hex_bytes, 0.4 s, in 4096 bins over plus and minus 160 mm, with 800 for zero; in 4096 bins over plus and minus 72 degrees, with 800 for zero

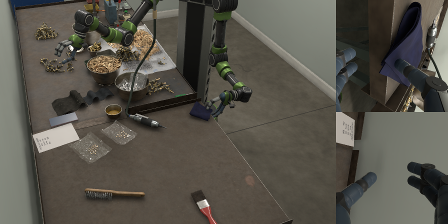R -522 931 1539, -56 39 -73, -24 -92 -31, 45, tips 0 -32 145, 12 31 146, -12 31 146. L 273 1276 1564, -81 50 -32, -46 -87 -19, 56, tips 0 12 147, 12 -61 146, -12 -60 146. Camera 1286, 2 64 77, 100 -2 0

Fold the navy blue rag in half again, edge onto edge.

800800800800800800A338008008008008008008008008007FA7E67CA800800800963800800800800800800800800800
